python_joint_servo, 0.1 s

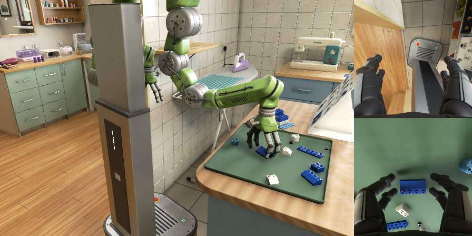R joints 74 -18 44 84 123 144 -23, 177 -538 31, 0 0 -100, 31 95 0, 74, tips 19 -45 147, 18 45 146, -18 45 147, -18 -45 147. L joints 1 -58 32 138 121 147 -140, 192 199 78, 0 0 -100, 18 -98 0, 126, tips 18 74 147, 18 -74 147, -18 -74 147, -18 74 147. Torso joints 757. Base. Camera -705 -986 549, 63 68 -38, 73 -69 -1
right.servo_j([1.289, -0.312, 0.773, 1.473, 2.142, 2.514, -0.404])
right.gripper.move(0.074)
right.move_thumb(0.019, -0.045, 0.147)
right.move_index(0.018, 0.045, 0.146)
right.move_middle(-0.018, 0.045, 0.147)
right.move_ring(-0.018, -0.045, 0.147)
left.servo_j([0.014, -1.016, 0.561, 2.414, 2.104, 2.562, -2.442])
left.gripper.move(0.126)
left.move_thumb(0.018, 0.074, 0.147)
left.move_index(0.018, -0.074, 0.147)
left.move_middle(-0.018, -0.074, 0.147)
left.move_ring(-0.018, 0.074, 0.147)
torso.move(0.757)
base.move(0.000, 0.000, 0.000)

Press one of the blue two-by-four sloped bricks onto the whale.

right.servo_j([1.289, -0.308, 0.753, 1.480, 2.159, 2.493, -0.387])
right.gripper.move(0.070)
right.move_thumb(0.019, -0.042, 0.147)
right.move_index(0.018, 0.042, 0.146)
right.move_middle(-0.018, 0.042, 0.147)
right.move_ring(-0.018, -0.043, 0.146)
